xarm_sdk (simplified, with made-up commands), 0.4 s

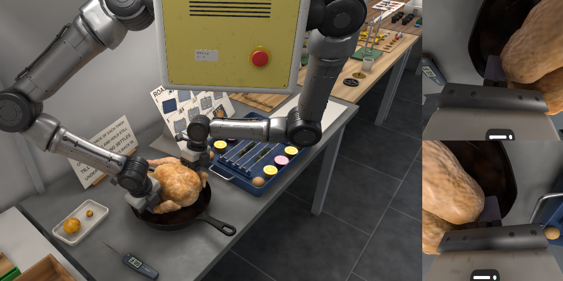R 108 117 80, -20 12 -97, 80 -55 -23, 0. L -59 227 82, 19 -12 -97, 82 -53 23, 0. Base. Camera -765 -27 875, 80 7 -60, 9 -100 0
right.set_servo_cartesian([107.6, 116.7, 80.4, -166.5, 0.5, 55.8])
right.set_gripper_position(0)
left.set_servo_cartesian([-59.4, 226.6, 81.6, 166.9, 0.1, 56.9])
left.set_gripper_position(0)
base.move(0.0, 0.0, 0.0)

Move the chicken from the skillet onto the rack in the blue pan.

right.set_servo_cartesian([102.0, 117.5, 103.9, -165.9, -0.3, 55.3])
left.set_servo_cartesian([-45.3, 219.5, 103.1, 166.1, 0.0, 55.5])
base.move(-0.1, 0.0, 0.0)
